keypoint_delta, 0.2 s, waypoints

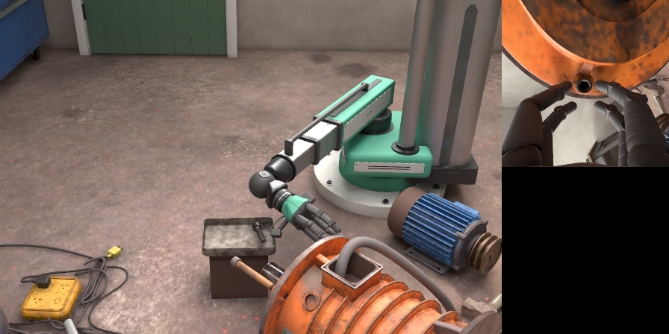R 189 882 1145, 68 16 -72, 30 83 47, 33, tips 18 -27 147, 18 22 147, -18 22 147, -18 -22 146. Camera 1184, 0 51 86, 100 1 0

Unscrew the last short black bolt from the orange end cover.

R497498494485507490516483512t500498500i500500500m500499500r500500500
